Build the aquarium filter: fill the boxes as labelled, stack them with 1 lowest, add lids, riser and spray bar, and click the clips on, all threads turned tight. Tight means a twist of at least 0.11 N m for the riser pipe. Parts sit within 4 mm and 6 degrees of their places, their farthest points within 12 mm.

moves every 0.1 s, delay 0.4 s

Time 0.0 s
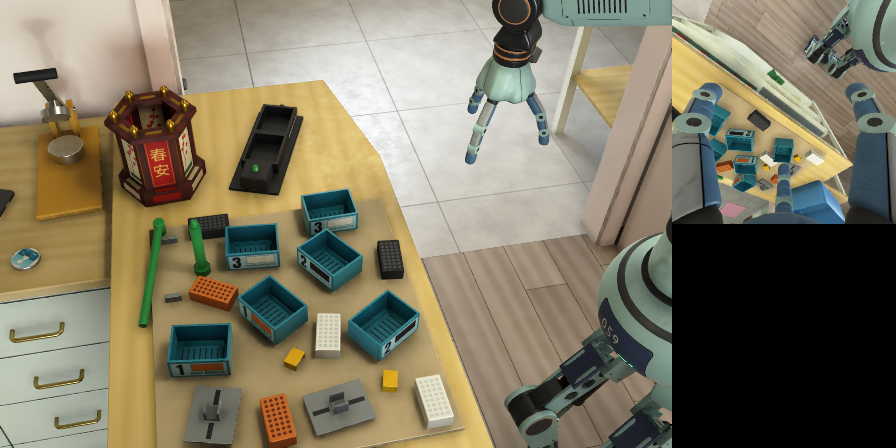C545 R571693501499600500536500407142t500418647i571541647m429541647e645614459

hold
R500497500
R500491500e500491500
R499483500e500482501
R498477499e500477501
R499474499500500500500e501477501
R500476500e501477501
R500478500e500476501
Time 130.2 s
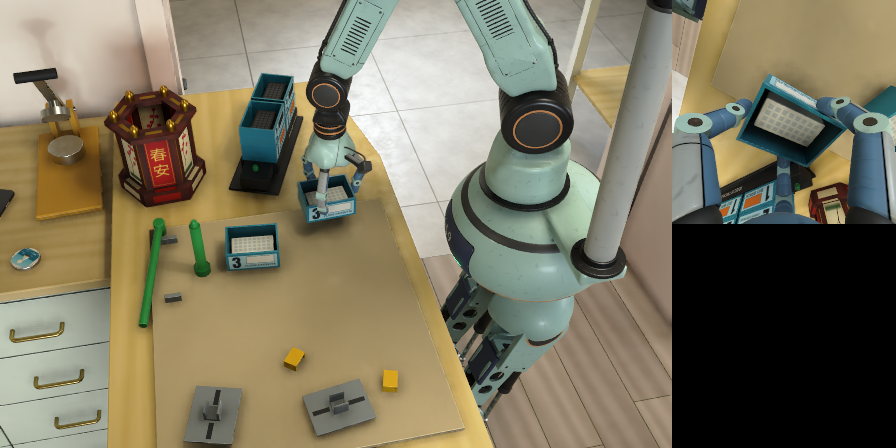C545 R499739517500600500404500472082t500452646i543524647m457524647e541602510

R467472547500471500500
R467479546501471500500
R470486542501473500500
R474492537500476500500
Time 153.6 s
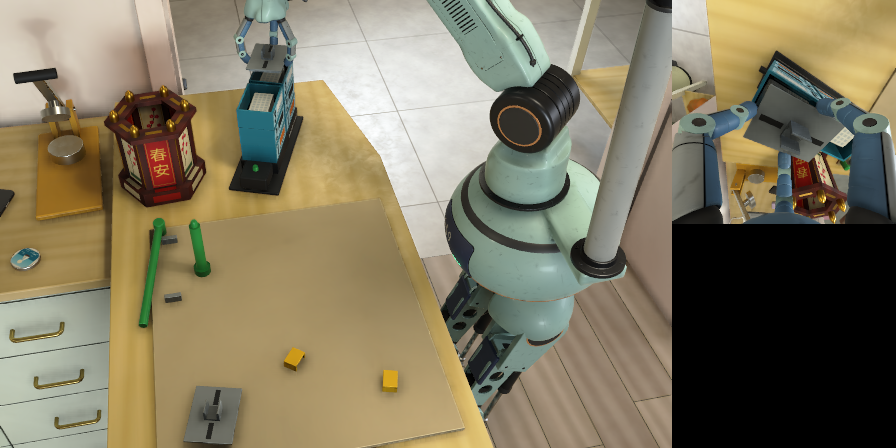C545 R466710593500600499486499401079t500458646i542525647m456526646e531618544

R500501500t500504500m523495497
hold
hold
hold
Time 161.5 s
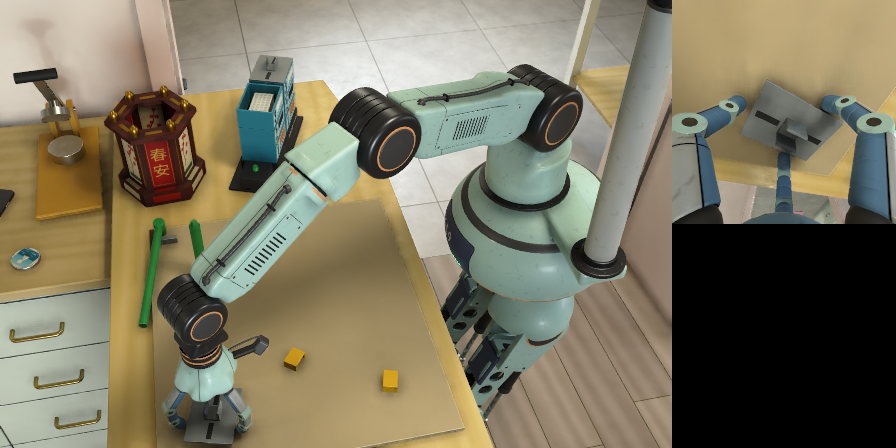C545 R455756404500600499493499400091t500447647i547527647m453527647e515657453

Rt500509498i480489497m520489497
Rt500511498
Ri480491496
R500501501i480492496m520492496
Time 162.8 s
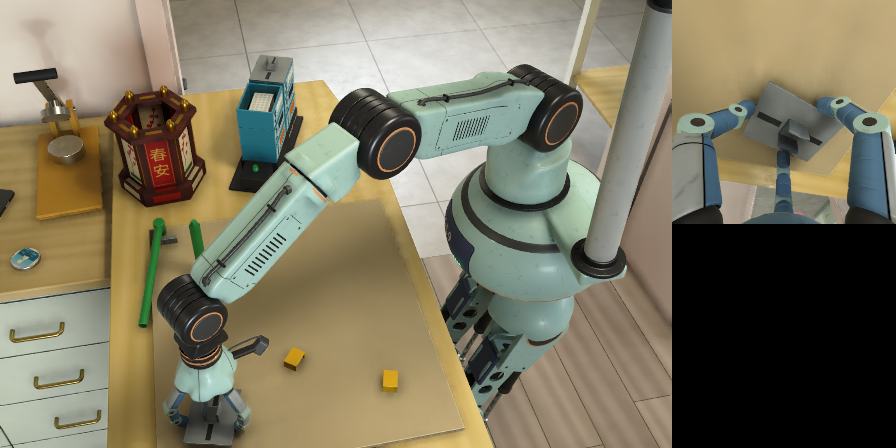C545 R455756404500600500493500400079t500456646i543524647m457524646e515657453

R502465550500529500500
R502466556500533500500
R502468557501534499500i480494497m520494497
R502468557501534499500
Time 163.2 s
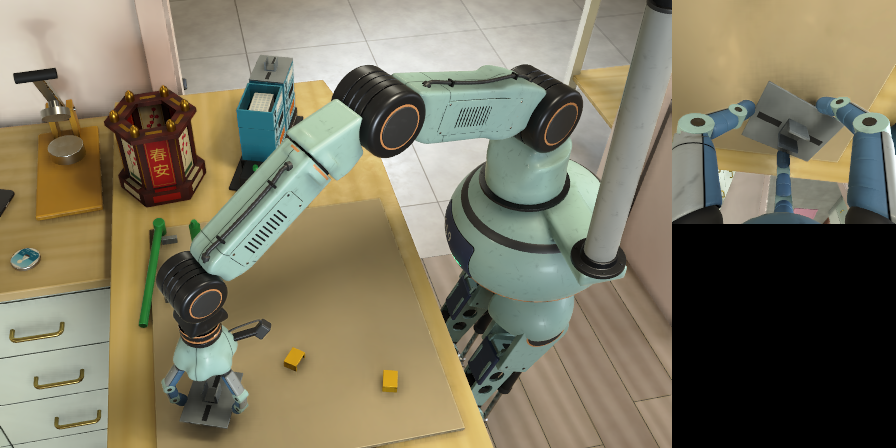C545 R455747410500600500481500402079t500456646i543524647m457524646e517647457

R502468558501534500500
R502470558500534500500
R502471560500536500500
R502474561501536499500
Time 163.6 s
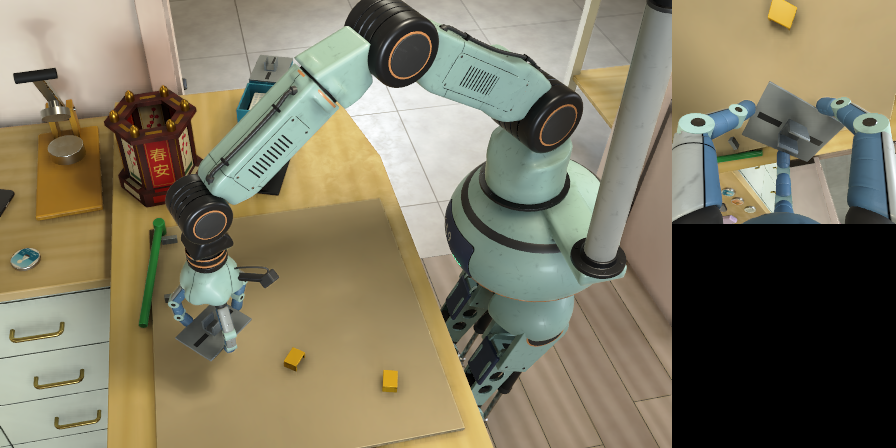C545 R456733433500600500438499421079t500456646i543524647m457524647e521628472

R502477562501536499500t500508499m521495497
R502480561501536500500
R502482563501538500500
R502485565501538499500i479495497
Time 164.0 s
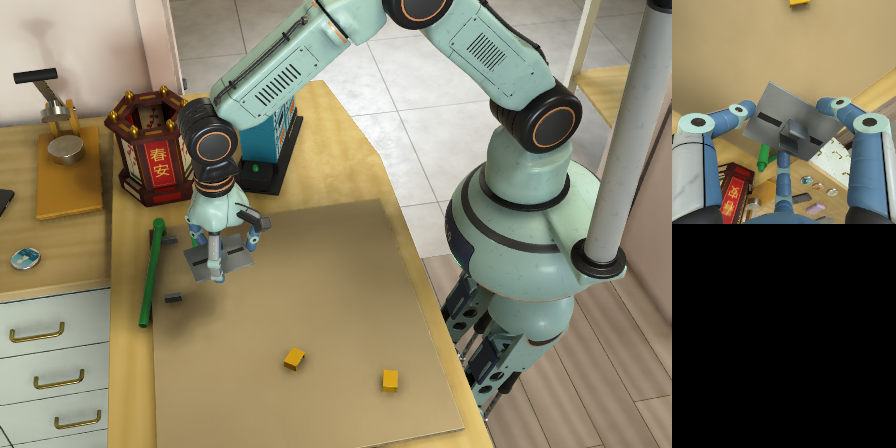C545 R457720459499600499407499464079t500456646i543525647m457524647e528615486

R502489564501537499500
R502492564501538500500
R502495565501539500500
R503498566501539500500t500506499
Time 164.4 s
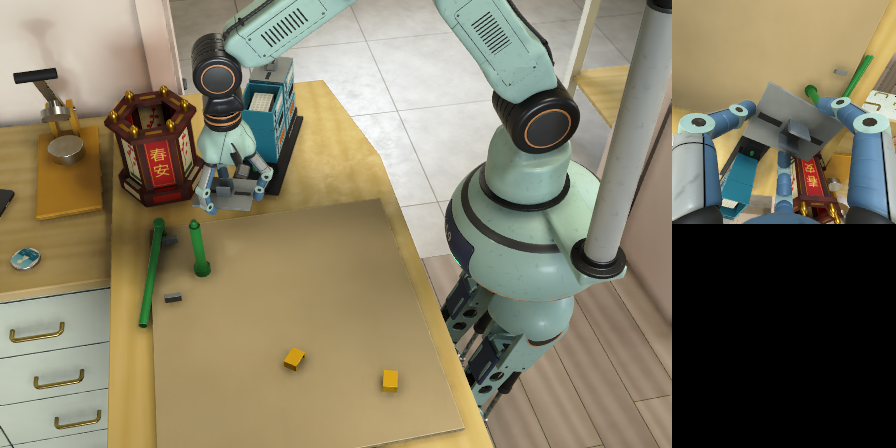C545 R458710486499600499402500519079t500456646i543525647m457525647e534607499

R502500563501537500500
R502501557501533500500
R501501546501527500500
R501501526501516500500
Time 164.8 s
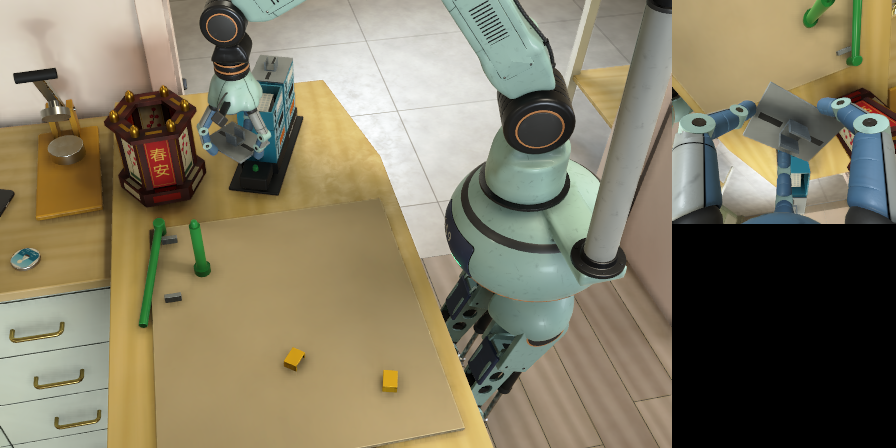C545 R459707515500600499429501570079t500457646i543525647m457525647e536605509

R500500508i479495496m521495496
R500500500
hold
R500500502501501500500t500505499
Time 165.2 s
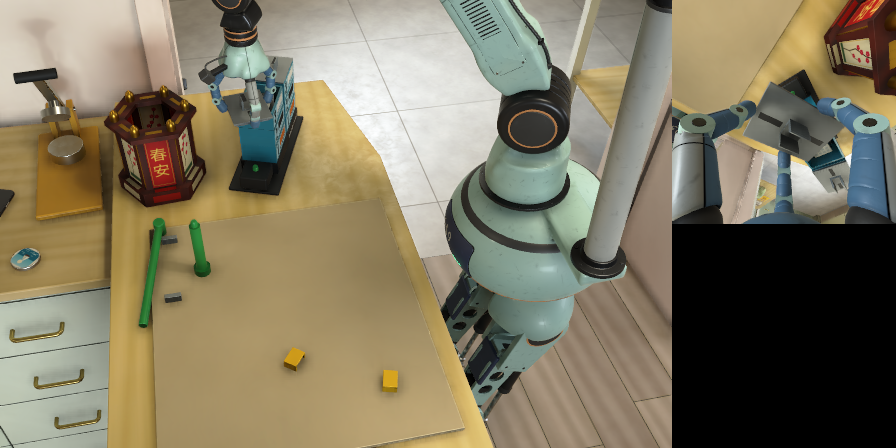C545 R460707539500600499471501596079t500457646i543525647m457525647e535607519

R500501517500510500500
R501502532500519500500
R502504538500522500500
R502505537500522500500
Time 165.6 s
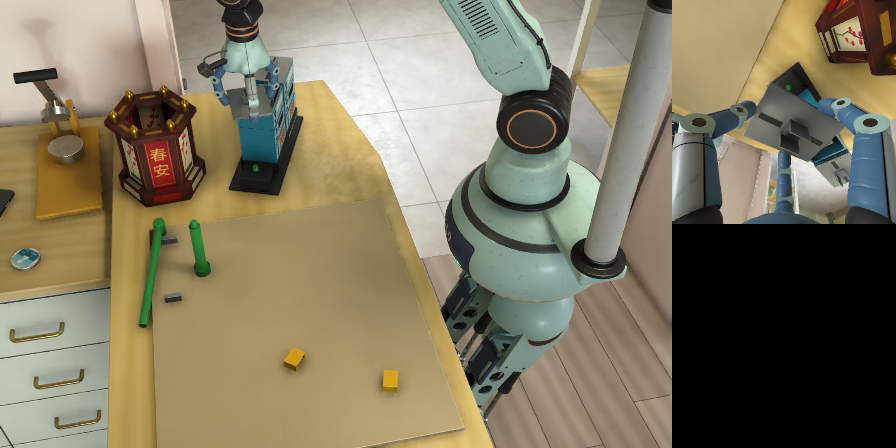C545 R460707542500600500476500597080t500457646i543526647m457526647e535607519

R501506526501516500500
R500507515501509500500
R500506506
R500505501
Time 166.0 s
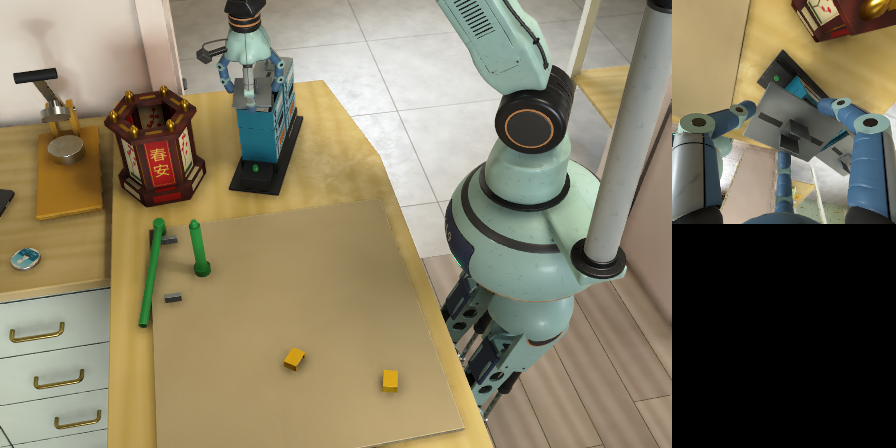C545 R461708553500600500499500600080t500457646i543526647m457526646e533609524

R500503500
hold
R500500500
Rm522495496
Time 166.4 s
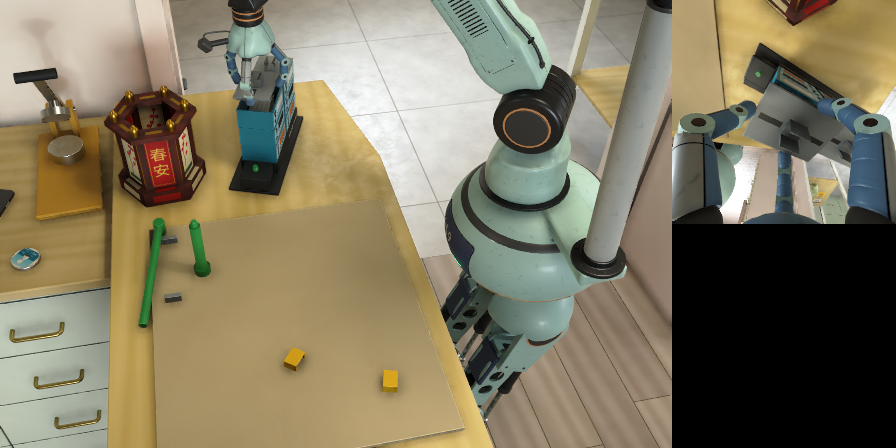C545 R461711561500600500515500599080t500457646i543526647m457526646e532611528

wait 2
R501504501
R501507502
R501511502
R501512501
R501510500
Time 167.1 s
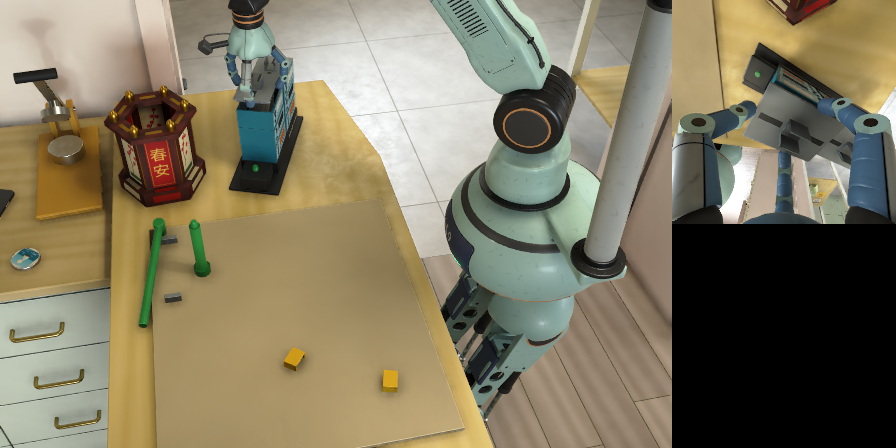C545 R461711561500600500515500599080t500457646i543526647m457526646e532612528

R500507500
Rt500504499
Ri478495497
hold
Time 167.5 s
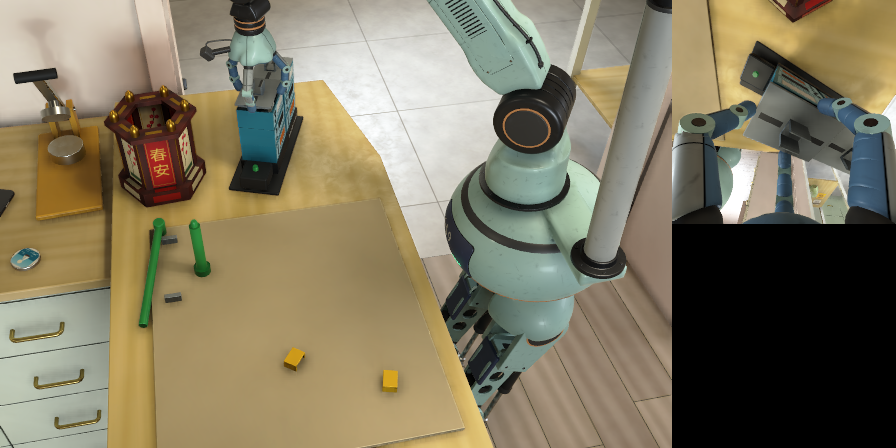C545 R461716562500600500515500599080t500457646i543526647m457526646e530613529

hold
Rt500502500i489497499m511497499
Rt500500501i499500500m500500501
Rt500498500i502501500m498501500
Rt500496500i503502500m497502500
Rt500490500i505503500m495503500
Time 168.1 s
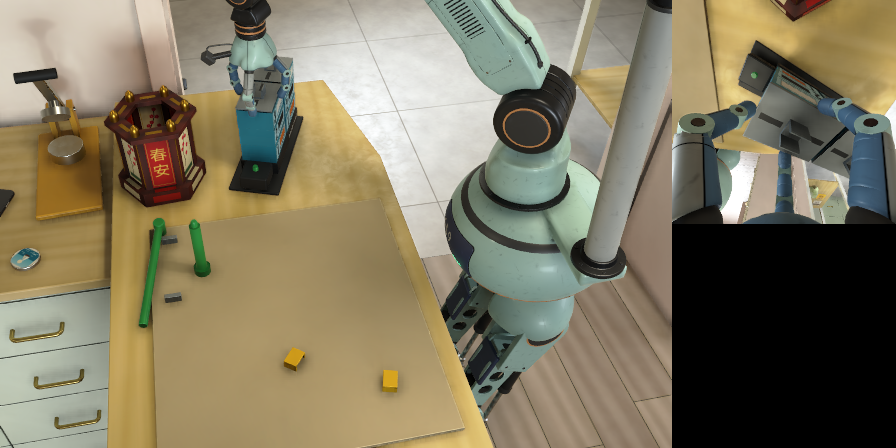C545 R461718562500600500515500599080t500457646i543526647m457526646e530613529

Ri505502500
Ri501500500m499500500
Rm502498500
hold
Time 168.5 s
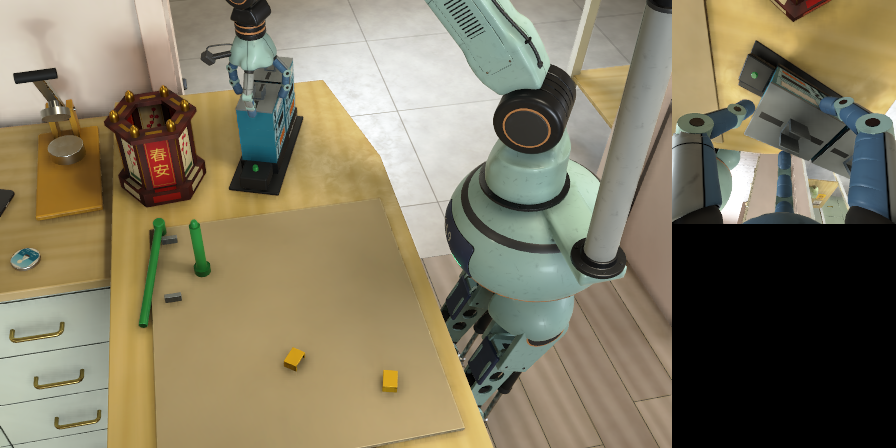C545 R461718562500600500515500599086t500454646i546527647m454528647e530613529

Ri499499500m501499500
Ri499499500
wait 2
R500498500
R500494500
R500487499
R499481497499499501500
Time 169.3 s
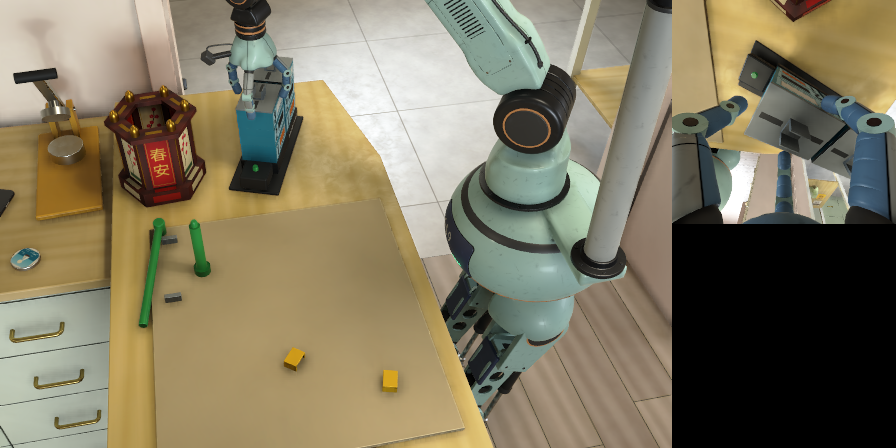C545 R461718562500600500515500599093t500446647i548528647m453528647e530613529

R497477490499496501500
R495475482500493500500t500505500i495497500m504497500
R493478473500490499500t500511500i490494500m510494500
R491482466500488500500t500511500i490494500
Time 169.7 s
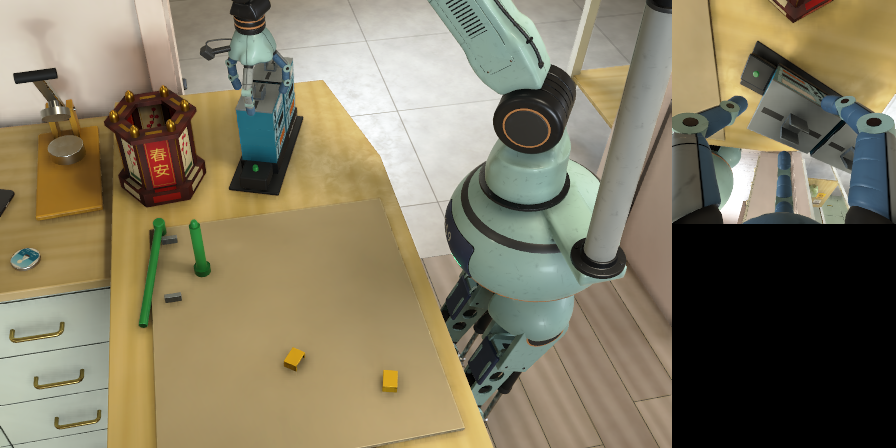C545 R461714561500600500515500599093t500446647i547528647m453528647e531612529

R490488462500486500500t500512500i490494500m510494500
R490492461500486500500t500512500i490494500m511494500
R490496458500485500500t500512500i489494500m511494500
R489499457499484500500t500512500i489494500m511494500
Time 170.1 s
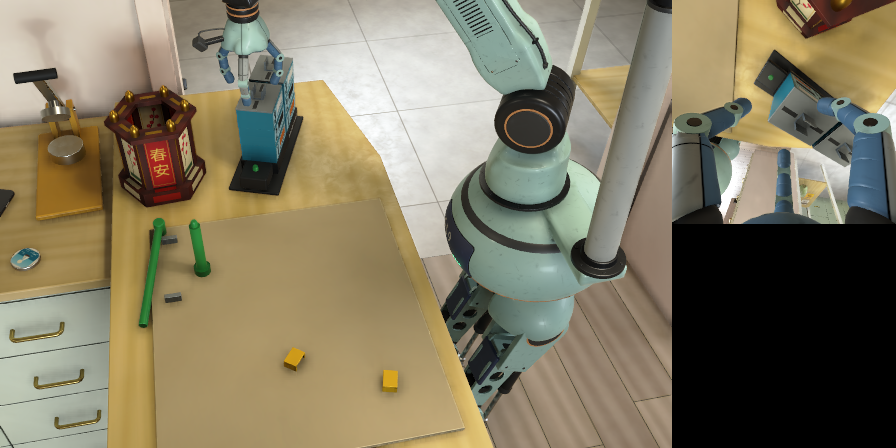C545 R459704552500600500503500600079t500453647i541524647m458524647e534609525

R489501457499484500500t500512500i489494500m511493500
R489504458500485500500t500503499i497498499m503498499
R489506458500485500500t500505498i493496497m507496497
R489508458499485500500t500504500i496497500m505497500
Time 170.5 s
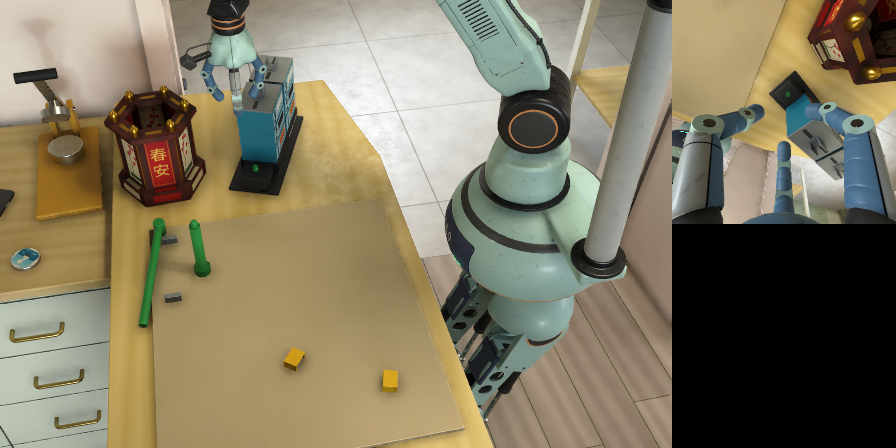C545 R454701534500600500480500598051t500468647i529517647m470517647e534608517

R489510459499485500500t500503501i497498501m503498501
R490512460500485500500t500502501i498499501m502499501
R491512465500487501500t500504499i495497498m505497498
R492513468499488500500t500501500i499499500m501500500
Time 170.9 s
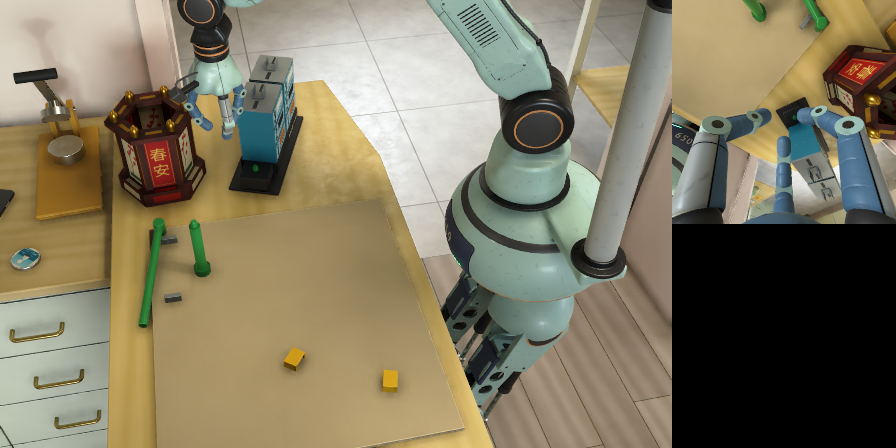C545 R449703515500600500458500591033t500476646i521512645m479512646e531609511

R493512470499489500500
R492512471499490500500
R493513472500490500500m499500500
R493514473500490500500
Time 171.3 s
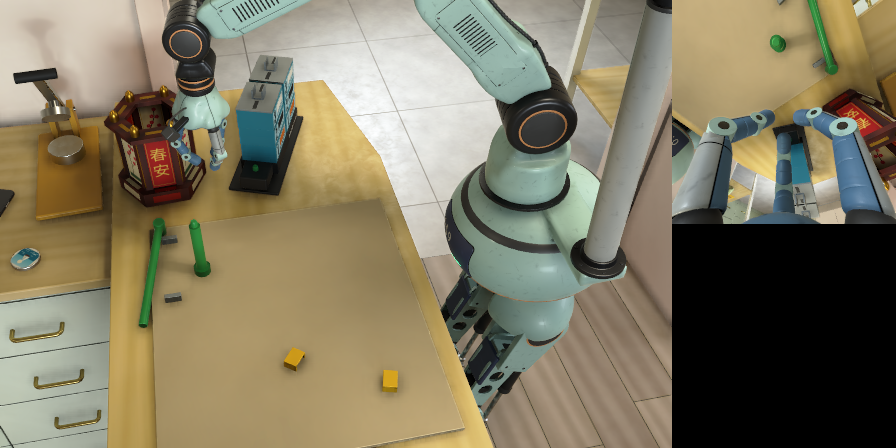C545 R445708499500600500440500580023t500480646i517510646m483510646e526613504

R494513477500492501500
R496511483499494501500
R498509490499496500500
R499507496500498500500
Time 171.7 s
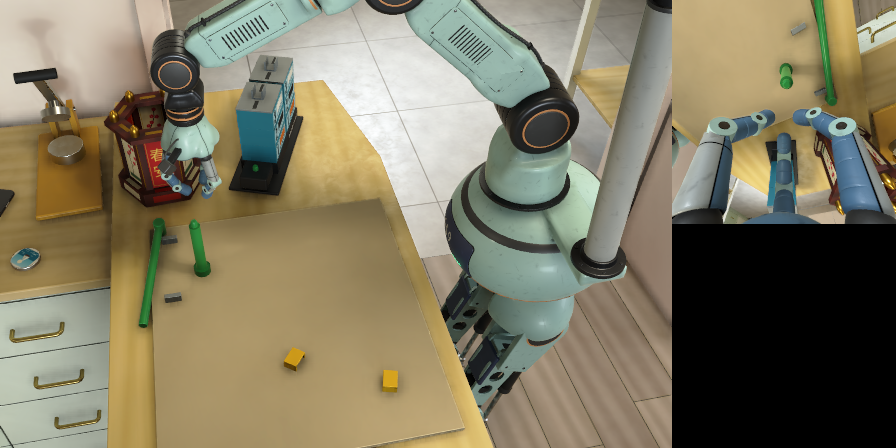C545 R442713486500600500428500569025t500480647i518510646m482510647e522618498

hold
R500501500
hold
R500500500
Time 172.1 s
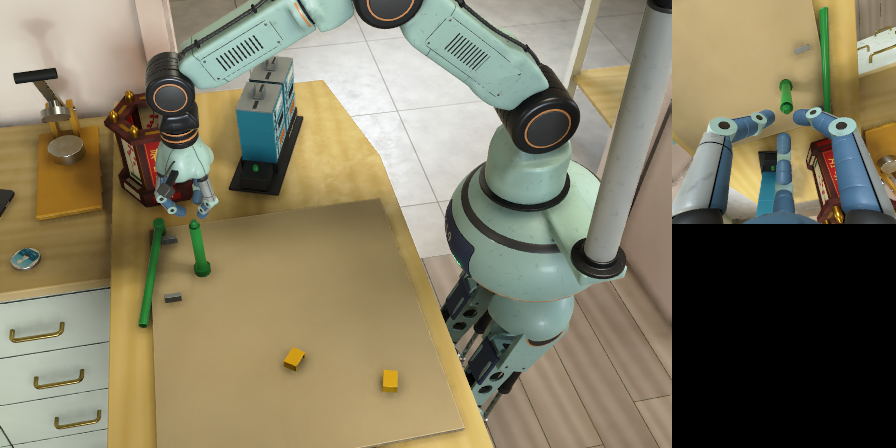C545 R440718480500600500422500563025t500479647i518510646m482510646e519621495

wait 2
R499504500
R498508500
R498513500
R498516500
R499514500
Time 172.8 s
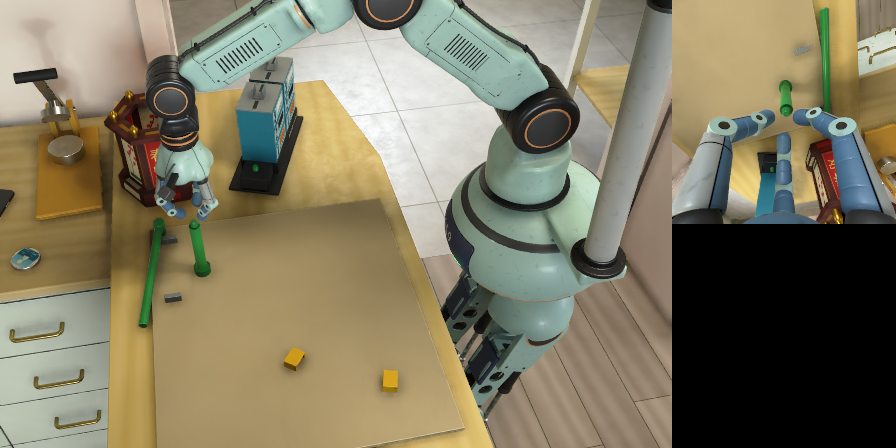C545 R440719479500600500422500563025t500479647i518510646m482510646e518622494

R500509500
R501505500
hold
R500500500
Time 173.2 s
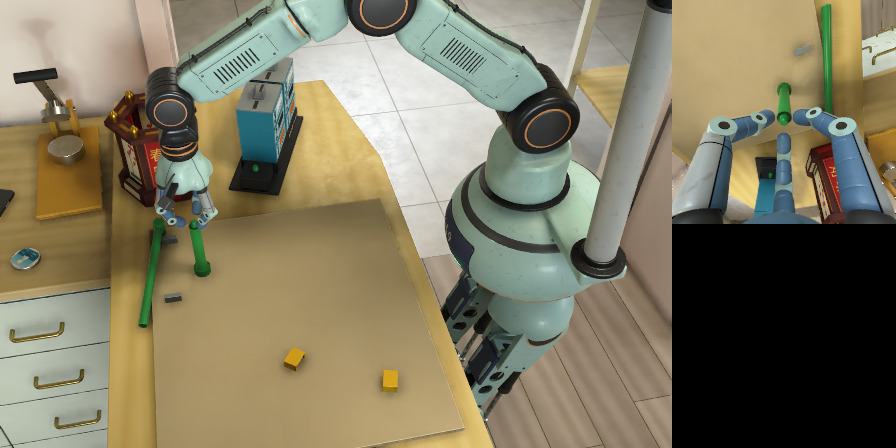C545 R439724479500600500422500563025t500479647i518510646m482510646e516624494

Rt500505500i496498500m504498500
hold
Rt500505500i496498500m504498500
Rt500505500i496498500m504498500
Rt500505500i496498500m504498500
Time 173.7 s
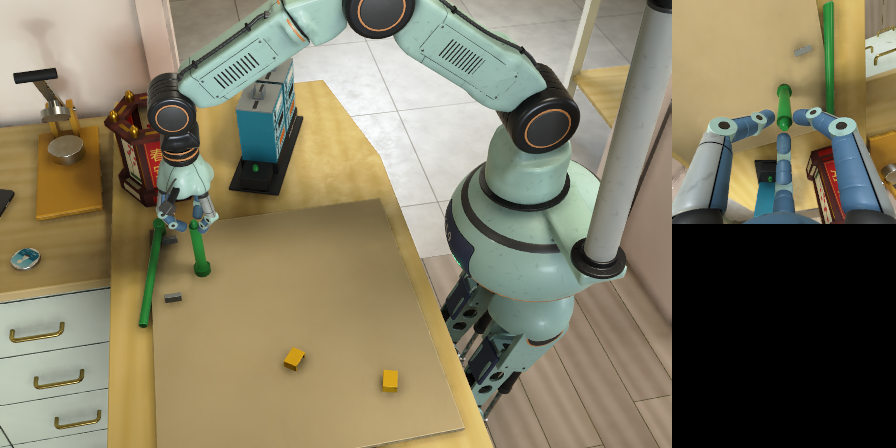C545 R439726479500600500422500563025t500479647i518510646m482510646e516625494

Rt500505500i496498500m504498500
Ri496498500m504498500
Rt500503498i496498498m504498498
Rt500507496i490494494m509494494
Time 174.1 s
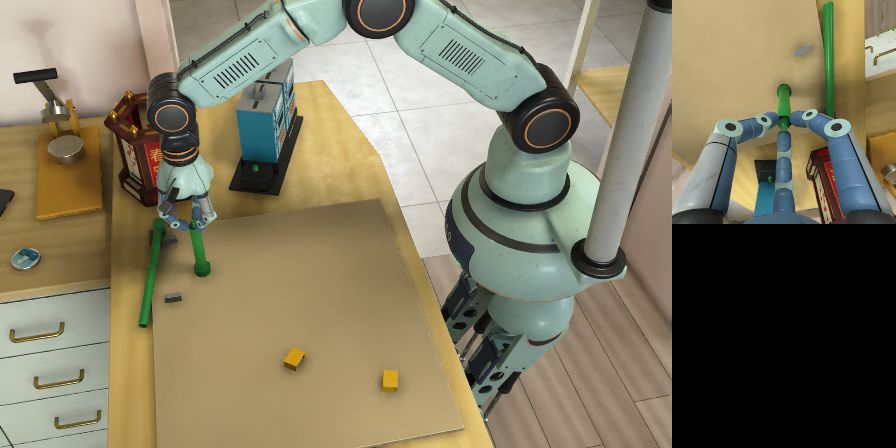C545 R439726479500600500422500563015t500485647i514508647m486508646e516625494

Rt500512493i485491490m515491490
Ri485491490m515491490
Ri485492490
hold
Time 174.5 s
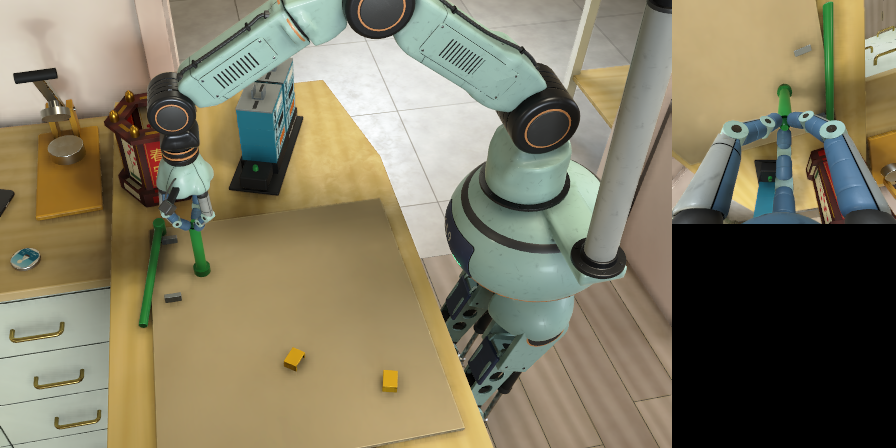C545 R439726479500600500422500563009t500489647i511506647m489507647e516625494

hold
R500493501
R501486505500498500500
R505477515500491500500
R508470528500484500500
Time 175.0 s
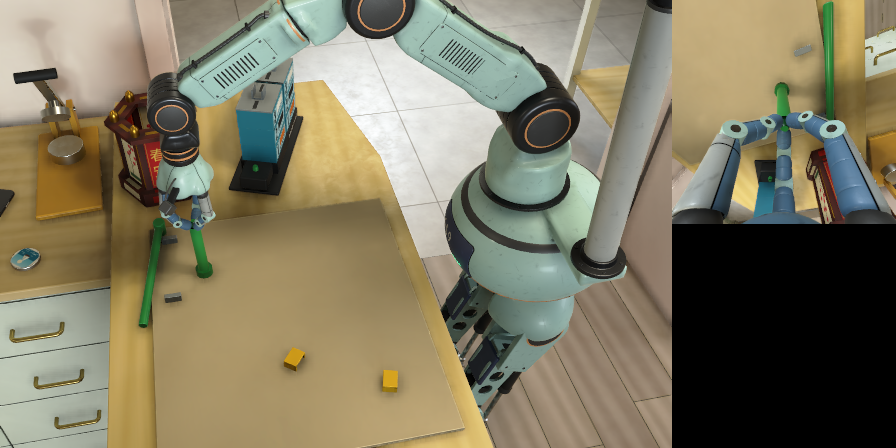C545 R439726479500600500422500563007t500490646i510505646m489506646e516625494

R512468541500477500500
R515471550500472499500
R516473557500467499500
R517479559500466499500
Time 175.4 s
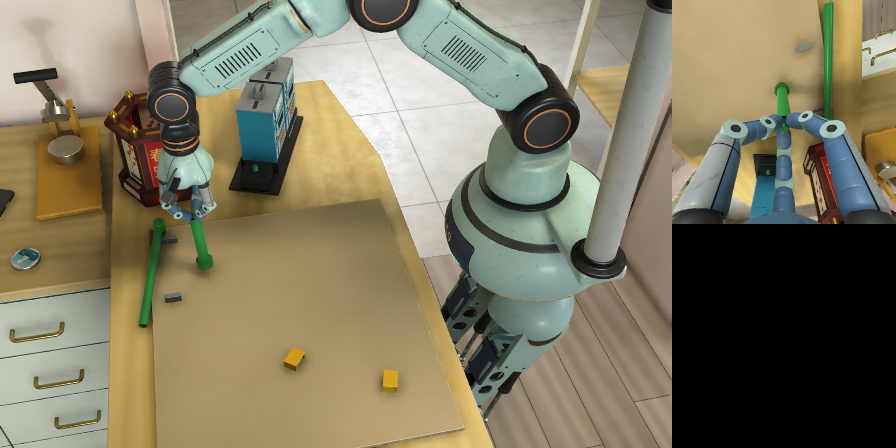C545 R440721482500600500418500558007t500490646i510505646m489506646e518622496

R517487561500465500500
R517494559500466500500
R515499551501470499500
R513503543501474499500
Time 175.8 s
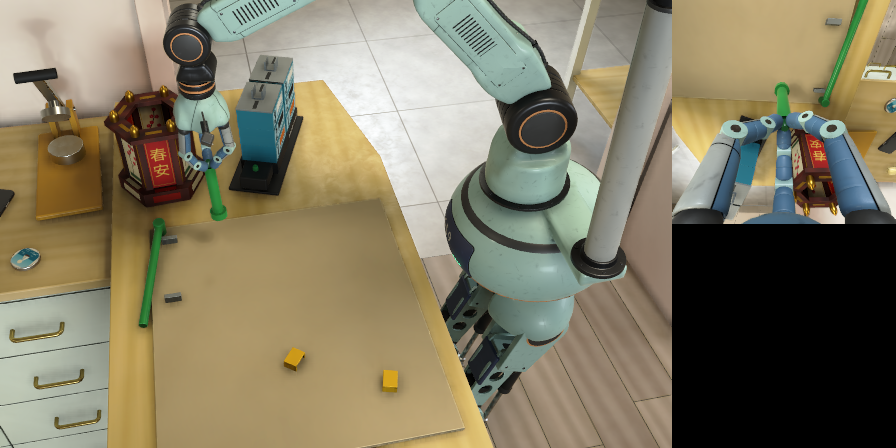C545 R446708503499600499402500520007t500490646i510505646m489506646e527612505

R511507538501477500500
R510508535500479500500i484493490
R507509525500485500500
R504510515501491500500
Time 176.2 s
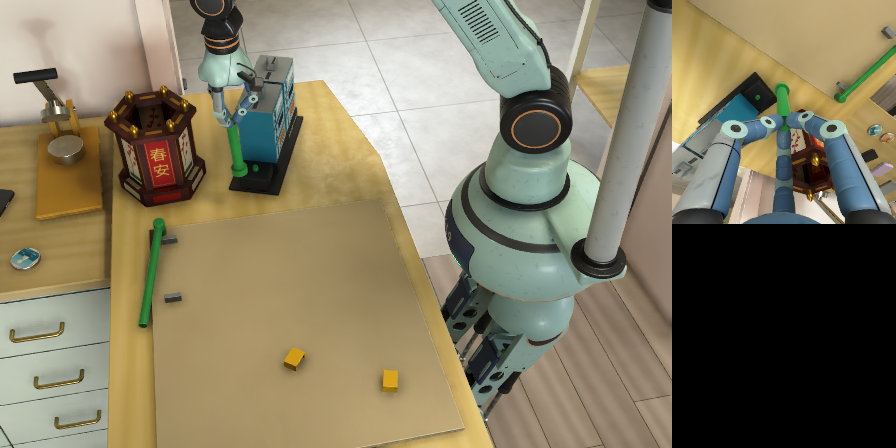C545 R454704528499600499404499471007t500490646i510505646m489506646e533608515

R502507505
R500504501
R500502500
R500501500
